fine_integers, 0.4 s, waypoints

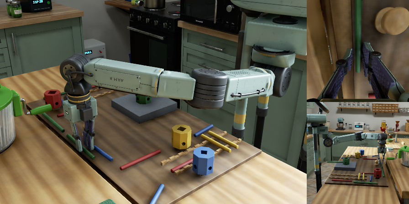R 736 -368 41, 0 0 -100, -97 25 0, 19. Base. Camera 1347 369 621, -72 -55 -43, -61 80 -1
73562,-36838,4102,19277,-24793,68,1931,0,0,0

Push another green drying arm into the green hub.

73549,-36837,3197,19283,-24795,88,1932,-3,-6,0
